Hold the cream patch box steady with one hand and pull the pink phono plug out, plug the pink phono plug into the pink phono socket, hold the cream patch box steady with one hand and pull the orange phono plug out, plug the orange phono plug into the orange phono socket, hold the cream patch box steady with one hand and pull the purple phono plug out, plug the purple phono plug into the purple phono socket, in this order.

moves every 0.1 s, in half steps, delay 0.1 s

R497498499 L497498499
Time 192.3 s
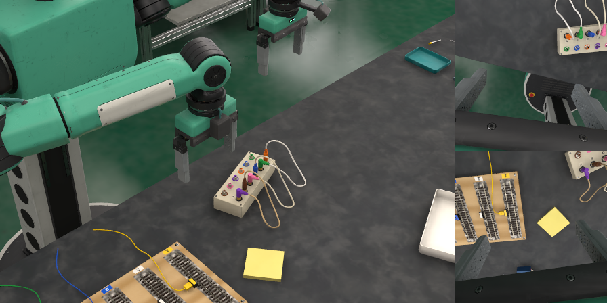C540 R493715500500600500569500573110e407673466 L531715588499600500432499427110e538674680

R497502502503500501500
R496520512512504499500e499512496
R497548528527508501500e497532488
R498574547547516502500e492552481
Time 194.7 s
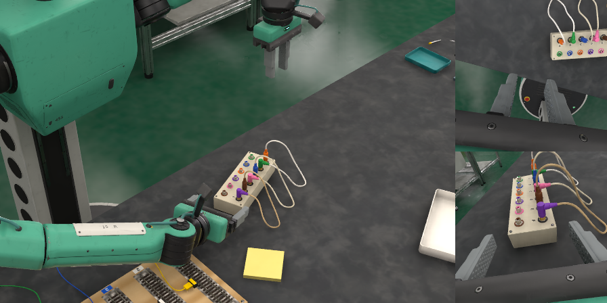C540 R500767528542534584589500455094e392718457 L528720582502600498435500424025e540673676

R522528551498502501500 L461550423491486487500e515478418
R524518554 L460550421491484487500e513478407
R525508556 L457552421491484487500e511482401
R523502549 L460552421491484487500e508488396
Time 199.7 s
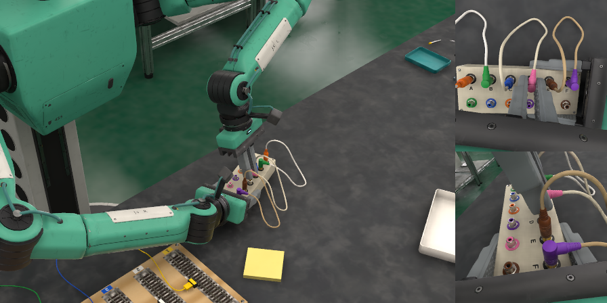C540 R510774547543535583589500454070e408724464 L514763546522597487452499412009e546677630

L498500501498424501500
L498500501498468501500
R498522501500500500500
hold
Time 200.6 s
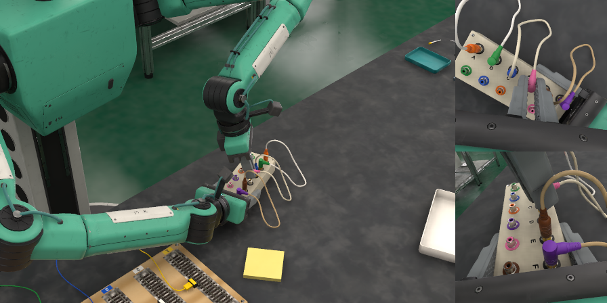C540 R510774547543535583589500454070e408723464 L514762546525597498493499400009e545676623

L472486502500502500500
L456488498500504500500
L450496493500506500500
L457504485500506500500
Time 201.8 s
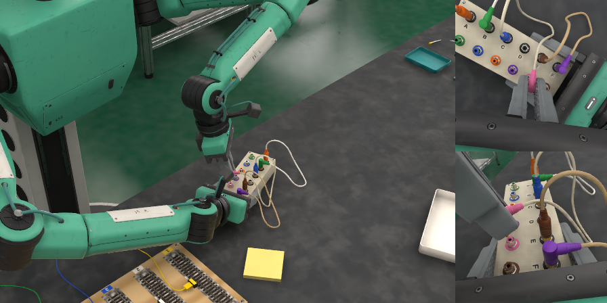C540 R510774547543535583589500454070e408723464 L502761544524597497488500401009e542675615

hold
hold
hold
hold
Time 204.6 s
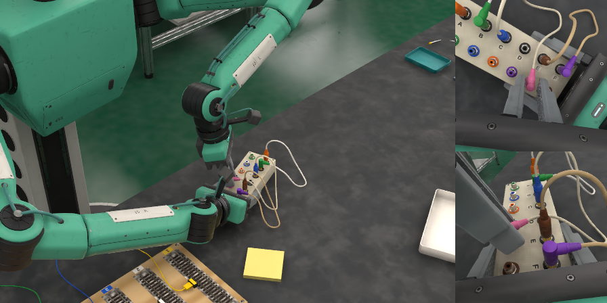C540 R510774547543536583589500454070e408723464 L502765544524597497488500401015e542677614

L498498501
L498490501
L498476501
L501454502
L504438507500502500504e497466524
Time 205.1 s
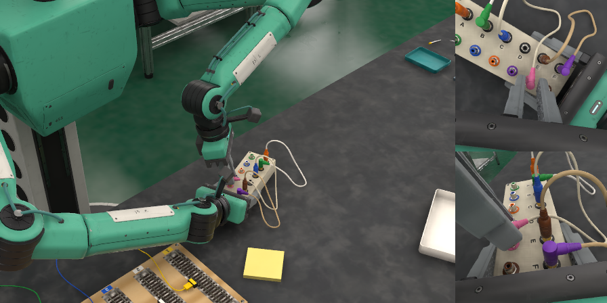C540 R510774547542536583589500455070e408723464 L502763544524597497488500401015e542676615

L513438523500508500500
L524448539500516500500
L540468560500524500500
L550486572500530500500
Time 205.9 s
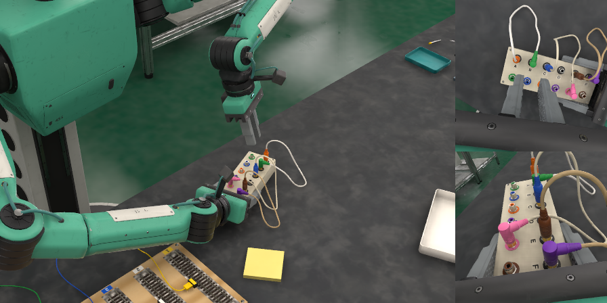C540 R510774547543536583589500455070e408723464 L517750563522597489461499408019e546673649

L517534508
L508526502
L502514499
hold
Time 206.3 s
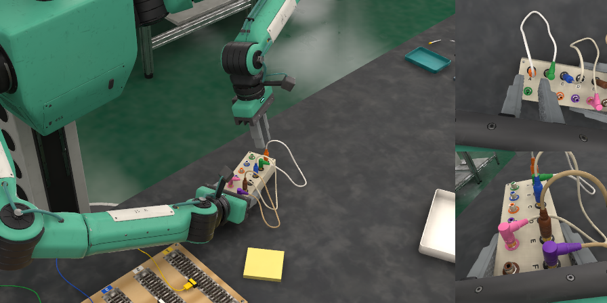C540 R510774547543536583589500454070e408722464 L521757566522597489455500411019e546678654

hold
hold
hold
hold
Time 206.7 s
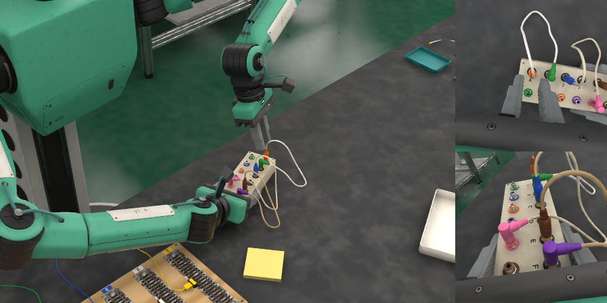C540 R510774547542536583589500454070e408722464 L521757566522597489455500411019e547678654

L499498498
hold
hold
L497498499
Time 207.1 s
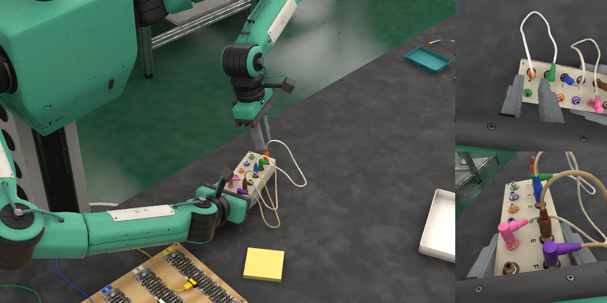C540 R510774547542536583589500455070e408722464 L521757566522597489455500411019e547678654

hold
hold
L500506500
L503514498
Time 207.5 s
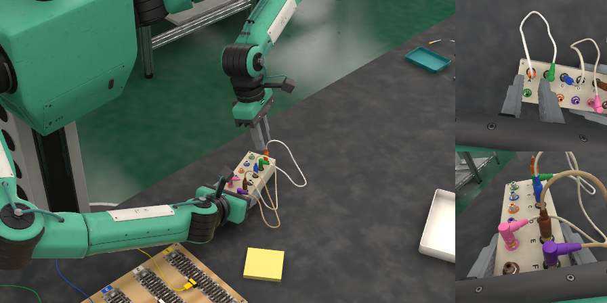C540 R510774547542536583589500455070e408722464 L521757566522597489455500411019e547678654

L507528496499500498500
L507534493
L507530496
L503522498500500500481
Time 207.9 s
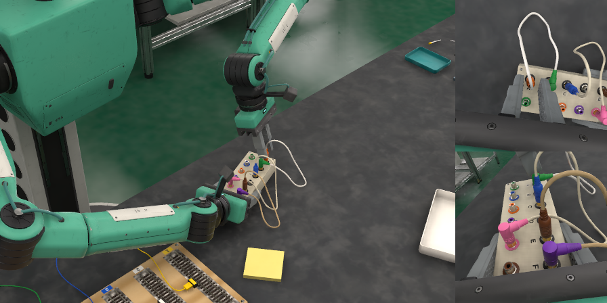C540 R510774547542536583589500455070e408722464 L523763565522597488455499411019e547681652

hold
hold
hold
hold
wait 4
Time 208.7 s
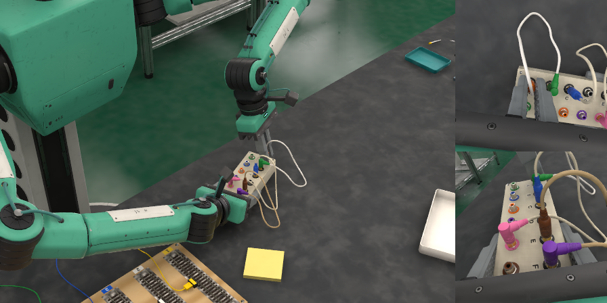C540 R510774547543536583589500454070e408723464 L523765565523597488455499411009e548683652

R496512501 L497492499503500498500e499488488
R496520501 L497486499508494497500e499482477
L497484499505456497500e498486458
L497488499501430497500e500488457
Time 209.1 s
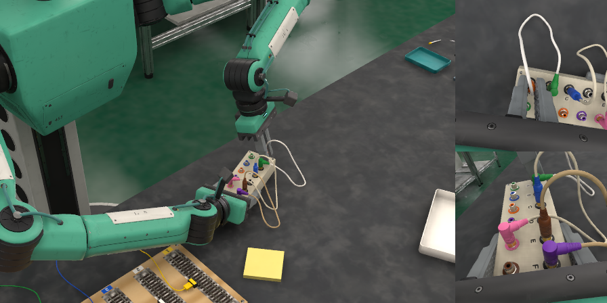C540 R510773547543534584589500455070e407724464 L523764564524597492460503408009e548681649

L497490499499484498500e498496487
L499490498501556502500e499500532
R497524502 L497490499501572502500e499502542
L497488499501558502500e498500533
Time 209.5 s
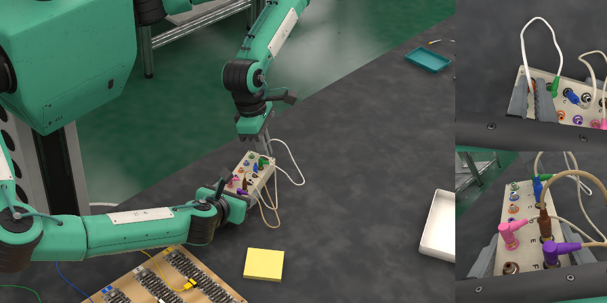C540 R510773547543534584589500455070e407724464 L523764564524597492458503409009e547680648

L497490499503556501500e498502530
L499490498501554502500e496500527
L500492500499498498500
L500490500498438497500
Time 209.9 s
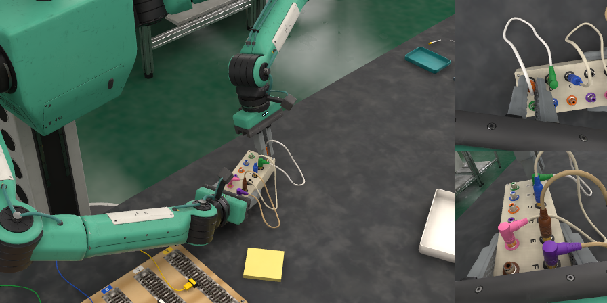C540 R510773547542534584589500455070e407724464 L523764564518597484429502430009e547681654

L498492501501440497500
hold
L497500499498496501500
hold
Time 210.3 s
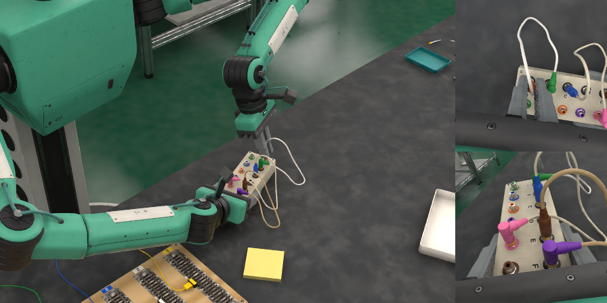C540 R510774547543536583589500455070e408723464 L523763564524597491455503411009e547680649

hold
R497512502 L498490501497500502500
R497506502 L498482501493500504500
R497504502 L494480502
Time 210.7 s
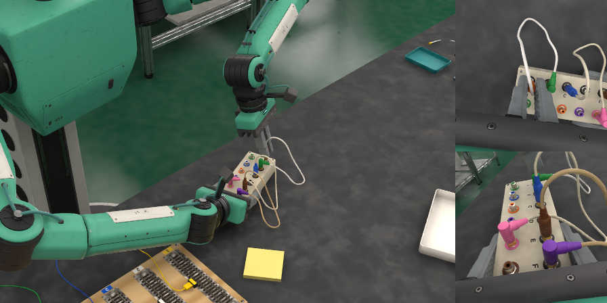C540 R510774547543535583589500455070e408723464 L523761564523597489455501411009e547681651

L487486502498500501500
L472486497e499486484
L456486491e500480471
R496504501 L448490479
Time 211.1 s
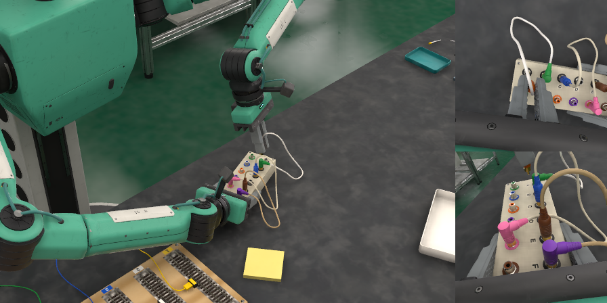C540 R510774547543535583589500454070e408723464 L520758564522597488455499411009e547679652

L447498468500500500500
L457506464
L471510467
L484510479
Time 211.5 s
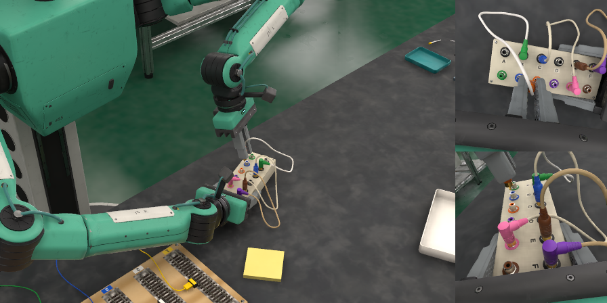C540 R510774547543536583589500454070e408723464 L510759558522597488455499411009e547677640

L493508493
L497504499
hold
hold
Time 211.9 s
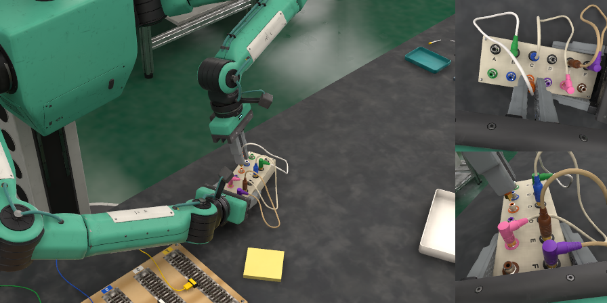C540 R510774547543536583589500454070e408723464 L509760556522597488455499411009e547678636

hold
hold
L500502500
L500504500
L498510501
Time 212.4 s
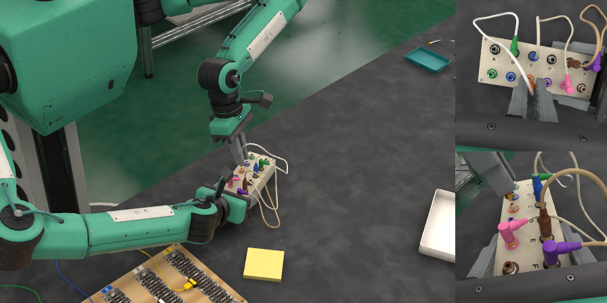C540 R510774547543536583589500454070e408723464 L509760556522597488455499411009e547678636

L498516501
L498522501e501508490
R496504501502500499490 L497528499
R496504501502500499490 L497526499
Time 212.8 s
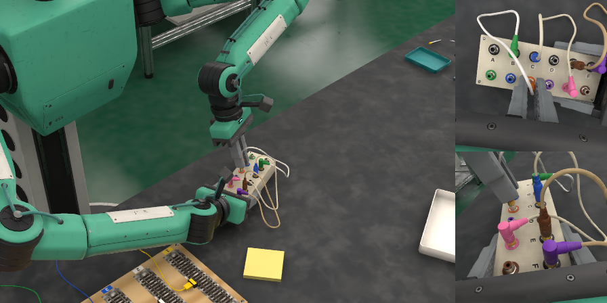C540 R510774547543536583589500454069e408723464 L509764556522597488455499411009e547679635

R497504502503500501490 L497528499
hold
hold
L497514499501502502500
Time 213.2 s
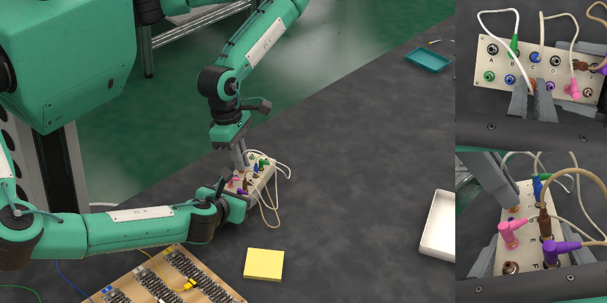C540 R510774547543536583589500454070e408723464 L509765556523596488455499410009e547680634

L497506499
L497500499
L497494499
hold
hold
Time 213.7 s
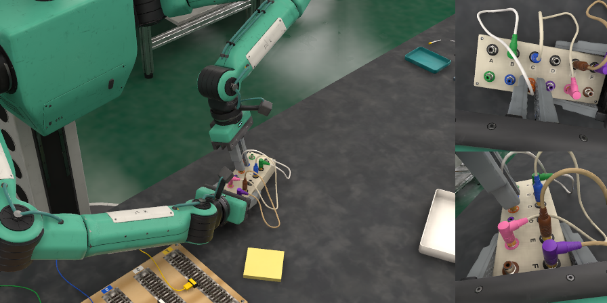C540 R510774547543536583589500454070e408723464 L509765556522597488455500411009e547680634

R496504501502500499510 L497494499500500500510
R496504501500500500506 L497494499500500500506
hold
hold
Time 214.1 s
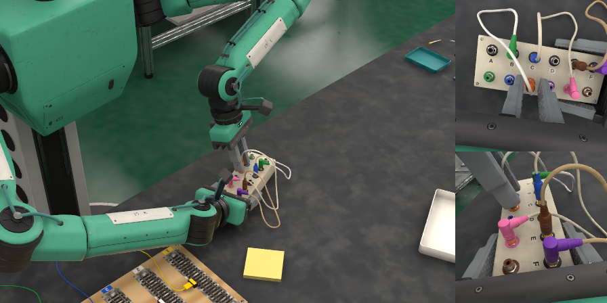C540 R510775547543535583589500454076e407724464 L509765556522597488455500411019e547680634

L498498501
R498496501 L498492501
R497492499 L498482501
R496490493502500499500 L498462501
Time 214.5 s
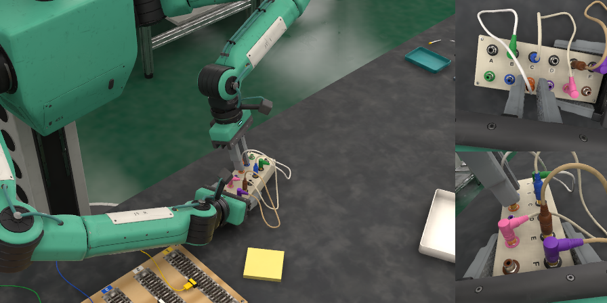C540 R510774547543535583589500454076e407724464 L509764556522597488455500411015e547679635

R491490487503500498500 L497446499500500500504e492470510
R486490478505500497500e480506492 L494440487e491466497
R483486471505500497500 L490444471e490472478
R486488471505500497500 L485462448e488478450
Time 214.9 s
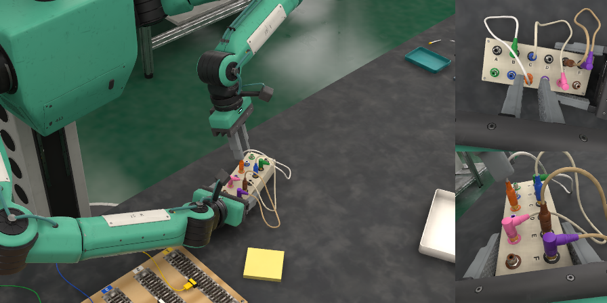C540 R509773545543533584589500454076e405724462 L509754555522597488455499411019e546674636

R488492479 L482478430
L482496426
R497496499502500499460 L486510435
R499498503502500499460 L494524451
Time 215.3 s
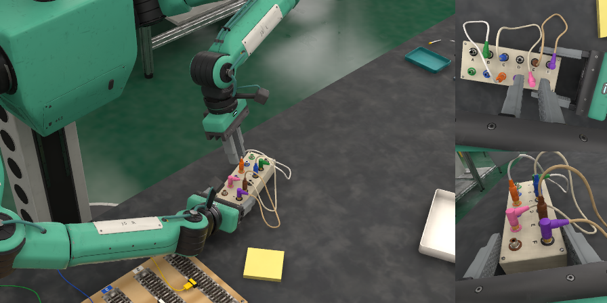C540 R506771540544530585589500454076e401724461 L506749542522597489455500411019e543670624

R498498501500500500460 L500532471
L504530488
L502522496
R498498501500500500490 L502510499
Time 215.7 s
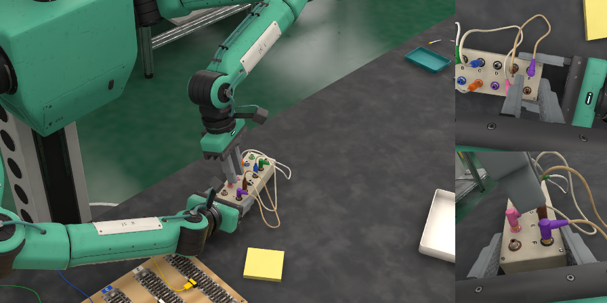C540 R506771540544530585589500454070e400725461 L505755535522597489455500411019e542674616

R498500501500500500490
R498504501500500500490
R498508501
hold
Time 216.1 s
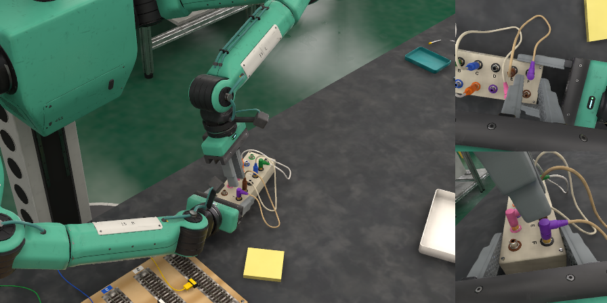C540 R506771540544530585589500454070e400725461 L506756534522597488455500411019e542675615

hold
hold
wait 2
L501500502
hold
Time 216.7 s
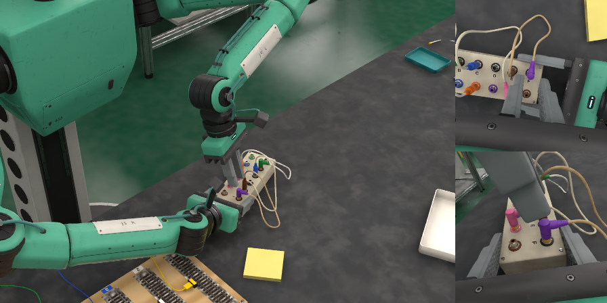C540 R506771540544530585589500454070e401725461 L506757534522597488455500411019e542675615

hold
hold
L500506500e501500497
L501516502e501508494
L504530499e503516493
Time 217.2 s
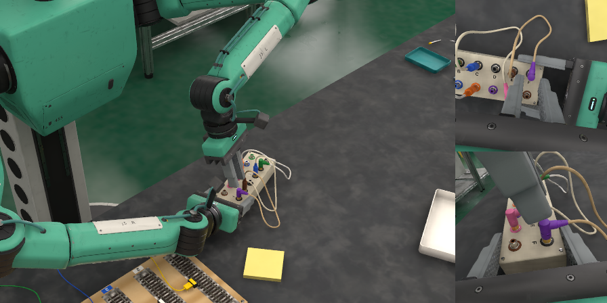C540 R506771540544530585589500454070e401725461 L506758534522597488455499411019e542675615

L506538498e504524492
L508532497e503520493
L505522497498500501481e502514496
L502510499
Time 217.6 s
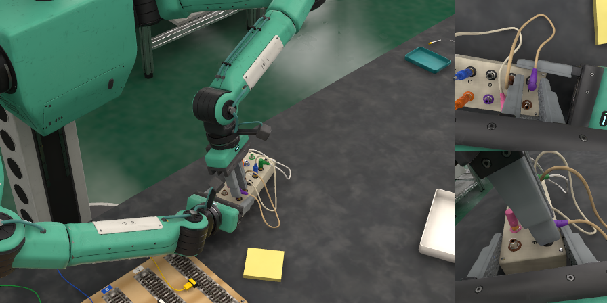C540 R506771540544530585589500454070e401725461 L507765534522597488455499411019e543679614

hold
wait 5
R498510501
R498516501 L499490503
R498522501 L499482503500492500500
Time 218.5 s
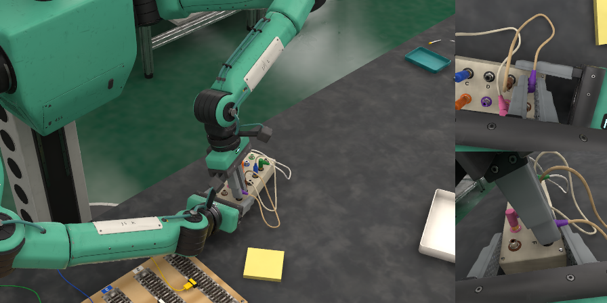C540 R506771540544530585589500454070e401725461 L507765534522597488455499411009e543679614

R498524501 L499480503500454500500
L499482503500430500500e486490468
L498486501502482499500e495494489
L500496500500560500500e508500526
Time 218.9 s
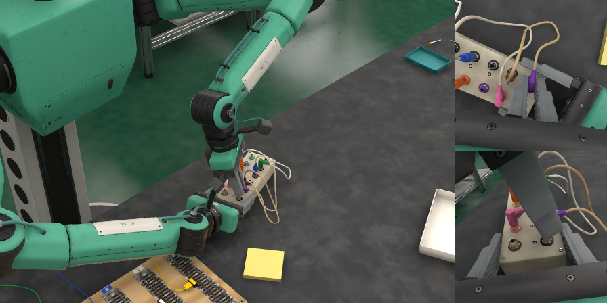C540 R506771540544529585589500454070e401725461 L507763534525597495483499401009e542678611

L500500500501602502500
L500500500500602500500
L500500500502566499500
L501500502
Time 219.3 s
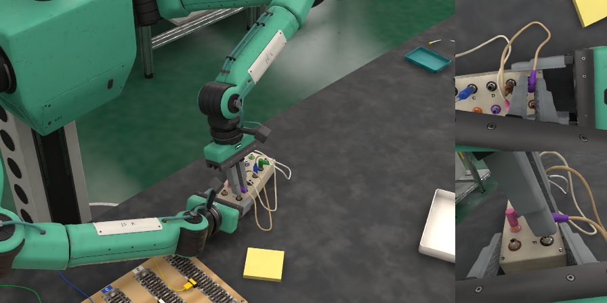C540 R506771540544529585589500454070e400726461 L507763533516597480427498432009e544679619

L501500502503504501500
hold
L501500502500500500500
hold
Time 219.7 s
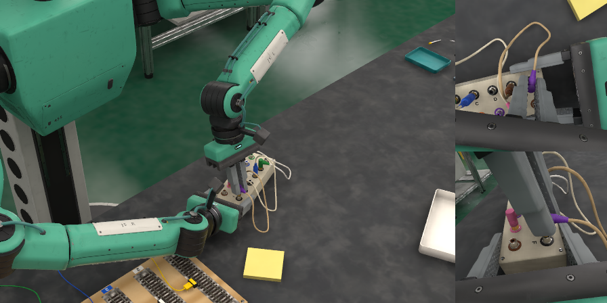C540 R506771540544529585589500454070e401726461 L507763533515597480423499436009e545680620

hold
R498516501 L501492502e498488501
R498510501 L501484502
R498508501 L499478503
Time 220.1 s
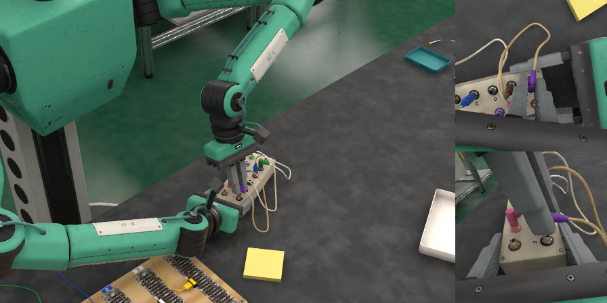C540 R506771540544529585589500454070e400726461 L507762533515597479423498436009e545679620

L496478505
L488472511500498500500
L480468520
L477476537501496502500
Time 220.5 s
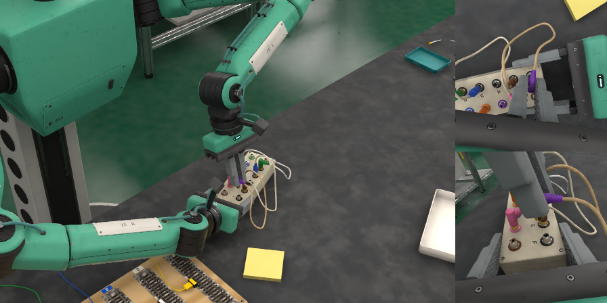C540 R506771540544529585589500454070e400726461 L506757535516597480424499435009e544676622

L481488551501494502500
L495500558500494500500
L510510558e507502550
L514524543500496500500
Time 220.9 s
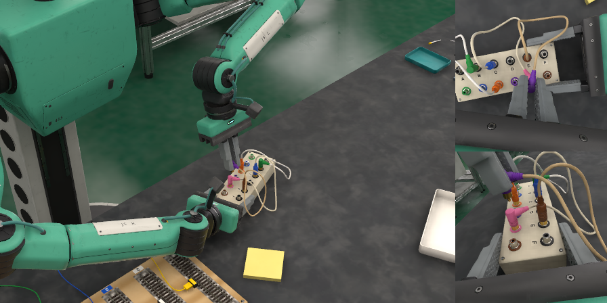C540 R506771540544530585589500454070e400725461 L504755545516597481426499432009e545675629

L509530525
L502526511
L499518503
hold
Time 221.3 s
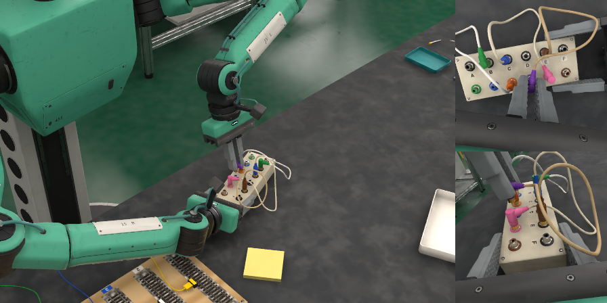C540 R506771540544530585589500454070e400725461 L506760550516597481427499432009e546677634

L500502500
hold
hold
L500500500
L499504498
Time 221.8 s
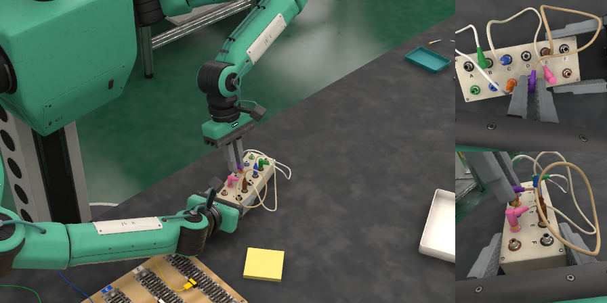C540 R506771540544530585589500454070e400725461 L506761550516597481427499431009e547678634

L499510498
L500516500
L500522500
L500526500
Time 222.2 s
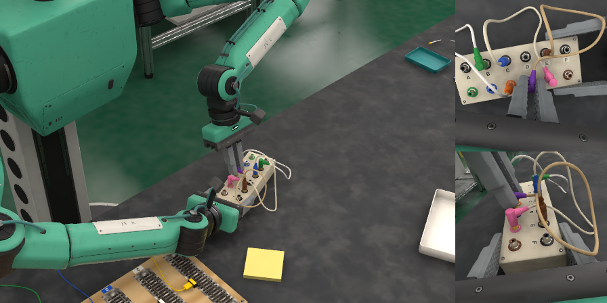C540 R506771540544530585589500454070e401725461 L506764550516597481427499431009e547679633

L500526500
L500528500
hold
hold
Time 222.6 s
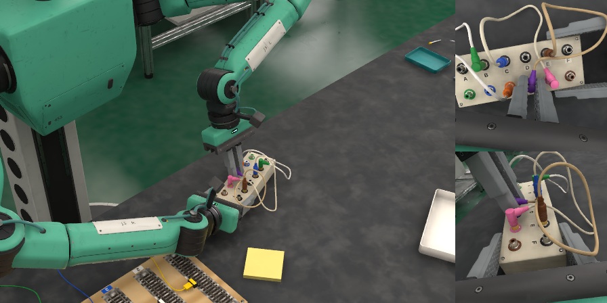C540 R506771540544530585589500454070e401725461 L506765550517597480427499431009e547681632

L501516502
L501508502
L501500502
L500496500503500501500
hold
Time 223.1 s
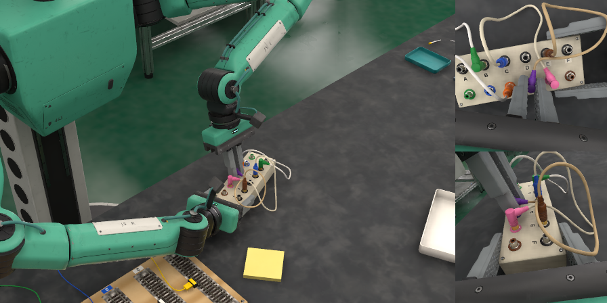C540 R506771540544530585589500454070e400725461 L506765550516597481427499431009e547681633

L500494500
hold
hold
L498496501500500500510
L498496501500500500506
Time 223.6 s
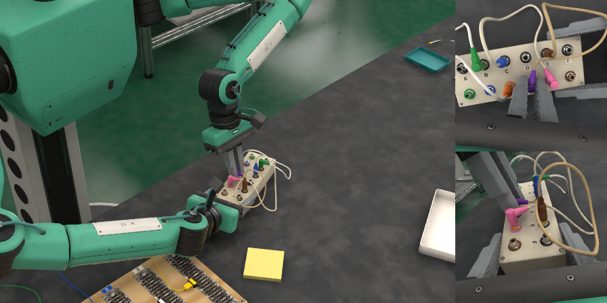C540 R507771540544530585589500454070e400725461 L506765550516597482427499431011e547681632

hold
L498498501
R498506501500500500518 L498494501
L498484501e498490501
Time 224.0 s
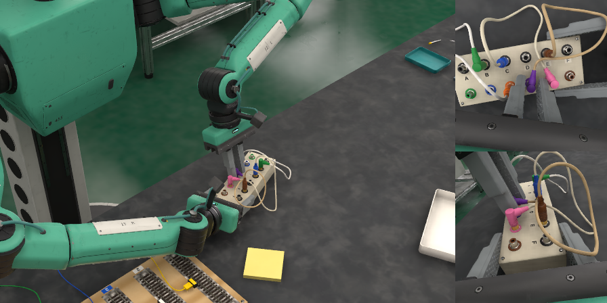C540 R506771540544530585589500454070e400725461 L506765550516597482427499431015e547680632

R498502501 L498468501e497480507
R497492502 L498448501e494468513
R494490499 L498436501500500500525
R492492491 L500432500
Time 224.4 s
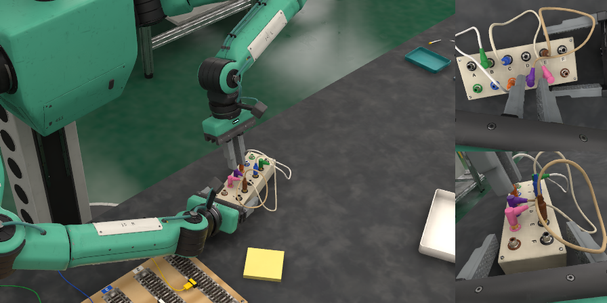C540 R506771540544530585589500454088e400725461 L506757550516597482427499432015e546676634

R486494476 L504436499
R478492457 L506440498
R471486445 L505444497
R465478437 L505448497e492476510
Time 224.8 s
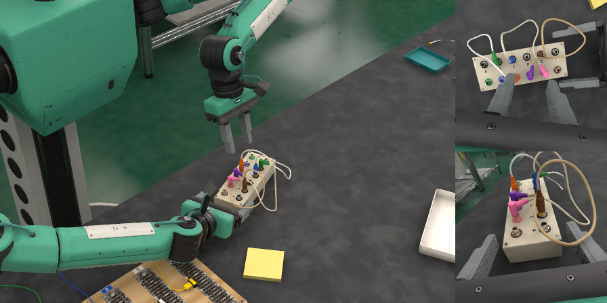C540 R503770533544530585589500454088e396724459 L507744550516597482427499432040e545670638

R466468438e460476483 L503456498
R471458445e466466484 L502466499
R477458458e473472489 L503480501
R484470472 L501492502
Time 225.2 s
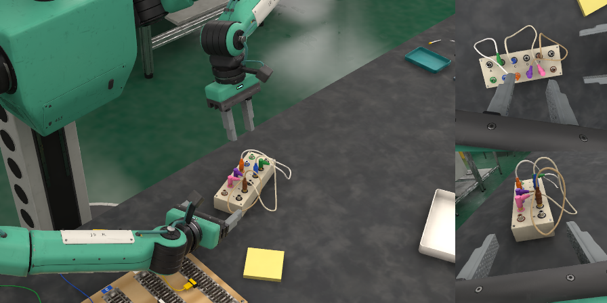C540 R496763521544530585589500454088e386719455 L508735549516597482427499432040e543666640

R490482485
R497490495
hold
hold
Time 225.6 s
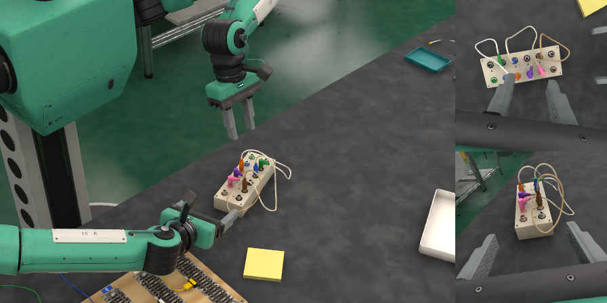C540 R495759518544530585589500454088e383716454 L508735549516597482427499432040e543665640

hold
hold
hold
R497498502
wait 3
